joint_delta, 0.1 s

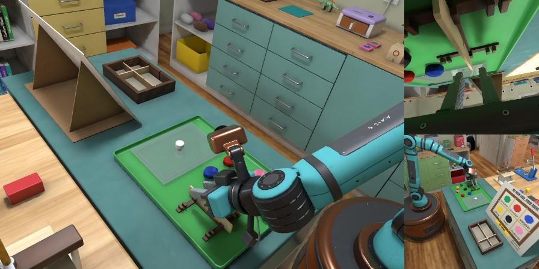R joints -10 7 114 -62 55 104, 759 -41 58, 41 -66 -63, 85 52 0, 24. Base. Camera 910 406 600, -22 -74 -63, -98 18 12

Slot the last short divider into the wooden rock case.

R501499501500499500500 B500500500
